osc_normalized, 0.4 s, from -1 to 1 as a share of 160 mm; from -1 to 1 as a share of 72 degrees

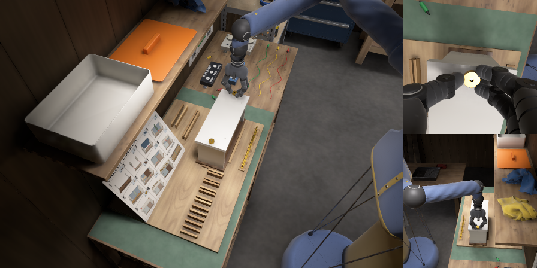R 742 -488 236, 0 0 -100, -99 13 0, 15, tips 0 -19 177, 15 18 178, -15 18 178. Base. Camera 660 635 1332, 14 -59 -79, -98 -21 -1

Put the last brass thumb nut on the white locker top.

[-0.008, -0.016, -0.001, -0.003, -0.001, -0.592, 0.99, 0.000, 0.000, 0.000, 0.000, 0.000, 0.000, 0.000, 0.000, 0.000, 0.000, 0.000, 0.000]
